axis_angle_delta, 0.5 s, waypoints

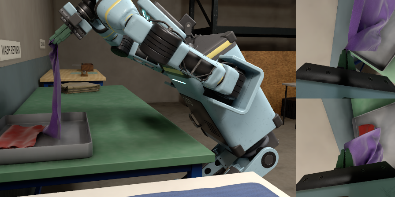R 686 -56 368, 75 1 -66, -66 0 -75, 2. L 679 150 369, 74 1 -67, -67 -1 -74, 3. Base. Camera 598 1191 339, -23 -96 -17, -97 23 1

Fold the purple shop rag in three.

right position: -4.2 0.1 -3.6; rotation: -0.02 1.00 0.01 8.6; gripper: 0.2
left position: -4.2 0.1 -3.6; rotation: -0.03 1.00 0.00 8.8; gripper: 0.2
base: 0.0 0.0 0.0
